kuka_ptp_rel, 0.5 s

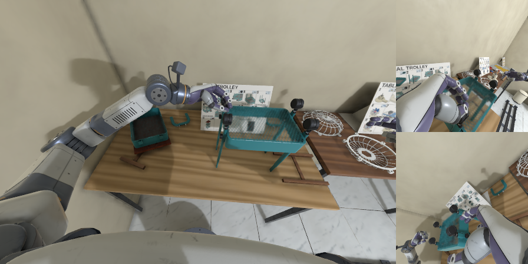R joints -16 70 37 72 142 -87 29, 425 -524 401, 0 100 0, 94 0 -34, 79, tips 15 0 124, 24 93 125, 6 94 126, -10 40 66, -22 39 60. L joints 61 36 -55 114 82 -44 58, 482 -60 397, -32 -80 -51, -89 44 -12, 2, tips 16 -41 121, 23 -57 123, 6 -58 123, -10 -40 62, -21 -39 57. Torso joints 692. Base. Head 5 49. Camera 128 6 680, 65 5 -76, 8 -100 0

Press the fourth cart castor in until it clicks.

R: PTP_REL {A1 0.00, A2 0.07, A3 0.05, A4 0.02, A5 0.03, A6 0.01, A7 0.10}
R: GRIP(79.1)
L: PTP_REL {A1 14.17, A2 -4.51, A3 -6.17, A4 -2.49, A5 -2.65, A6 -17.28, A7 7.74}
L: GRIP(17.0)
L: SET_thumb({thumb_x -1.7, thumb_y 11.5, thumb_z 3.7})
L: SET_index({index_x 0.3, index_y -6.7, index_z 2.8})
L: SET_middle({middle_x 0.8, middle_y -5.7, middle_z 2.7})
L: SET_ring({ring_x 0.1, ring_y 0.2, ring_z 4.7})
L: SET_little({little_x -1.1, little_y 0.0, little_z 4.1})
SET_torso({t1 -0.9})
